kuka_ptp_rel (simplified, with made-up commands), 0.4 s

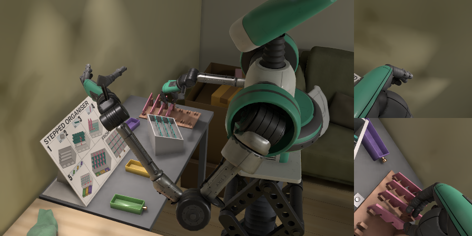R joints -9 42 9 91 22 -44 2, 445 -540 867, 6 -35 -94, 99 -8 9, 15, tips 15 32 124, 23 62 126, 7 62 126, -10 40 66, -21 39 59. L joints 29 24 -5 114 83 -53 71, 501 75 1333, -4 -98 17, -99 7 13, 96, tips 15 12 123, 21 -106 124, 4 -106 125, -13 -107 122, -28 -104 102. Torso joints 377. Base. Camera 41 1158 1920, 18 -82 -55, -98 -22 1

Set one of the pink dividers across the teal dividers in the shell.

R: PTP_REL {A1 0.20, A2 -0.13, A3 -0.17, A4 -0.51, A5 -0.04, A6 0.36, A7 -0.15}
R: GRIP(15.7)
